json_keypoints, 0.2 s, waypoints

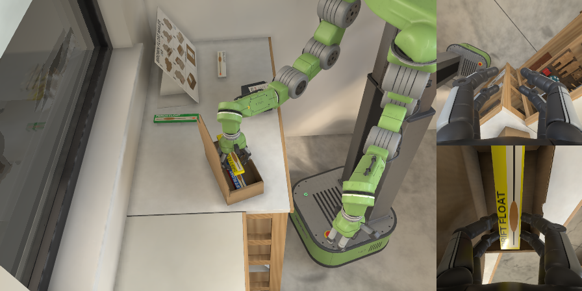R 571 24 110, 0 0 -100, -100 -2 0, 34, tips 18 -24 146, 18 26 146, -18 26 146, -18 -24 146. L 361 442 123, 0 0 -100, 91 42 0, 37, tips 18 26 147, 18 -26 147, -18 -26 147, -18 26 147. Base. Camera 828 910 1302, -15 -63 -76, -95 31 -8
{"right": {"points": [570.8, 23.2, 230.2, 597.8, 23.9, 110.2, 543.7, 23.1, 110.2], "thumb": [18.4, -24.1, 146.2], "index": [18.4, 26.0, 146.2], "middle": [-18.4, 25.9, 146.1], "ring": [-18.4, -24.3, 146.0]}, "left": {"points": [360.9, 442.4, 242.9, 386.2, 454.2, 122.8, 334.9, 430.4, 122.9], "thumb": [18.3, 26.5, 146.7], "index": [18.4, -26.1, 146.5], "middle": [-18.4, -26.1, 146.8], "ring": [-18.4, 26.4, 146.5]}, "base": [0.0, 0.0, 0.000]}

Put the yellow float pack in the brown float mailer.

{"right": {"points": [570.5, 28.8, 224.9, 590.3, 29.3, 104.9, 550.6, 28.7, 104.9], "thumb": [18.4, -13.2, 142.6], "index": [18.4, 9.8, 141.6], "middle": [-18.4, 9.9, 141.5], "ring": [-18.4, -9.7, 141.6]}, "left": {"points": [361.0, 442.3, 242.9, 386.4, 454.4, 122.8, 334.7, 430.3, 122.9], "thumb": [18.3, 26.7, 146.8], "index": [18.4, -26.3, 146.8], "middle": [-18.4, -26.5, 146.9], "ring": [-18.4, 26.4, 146.8]}, "base": [0.0, -0.1, 0.000]}
